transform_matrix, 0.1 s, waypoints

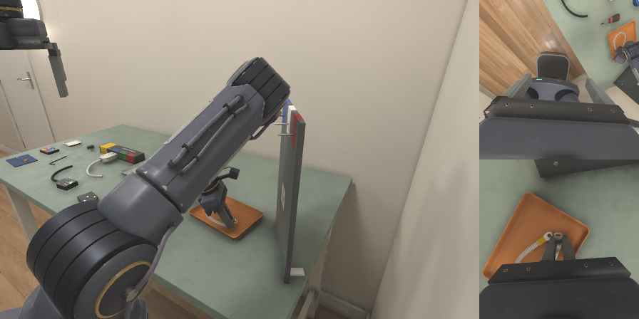R 392 -454 823, -16 -39 -91, -93 37 0, 12. L 372 -64 1228, 0 0 -100, 0 -100 0, 110. Camera -216 -297 1310, 87 -27 -41, -30 -95 -1
right matrix: -0.334 -0.929 -0.157 0.392 -0.843 0.369 -0.393 -0.454 0.423 0.001 -0.906 0.823; gripper: 0.012
left matrix: 1.000 0.000 -0.002 0.372 0.000 -1.000 0.002 -0.064 -0.002 -0.002 -1.000 1.228; gripper: 0.110

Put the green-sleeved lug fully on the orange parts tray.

right matrix: -0.334 -0.929 -0.157 0.392 -0.842 0.369 -0.393 -0.454 0.423 0.001 -0.906 0.823; gripper: 0.026
left matrix: 1.000 0.000 -0.001 0.372 0.000 -1.000 0.001 -0.064 -0.001 -0.001 -1.000 1.228
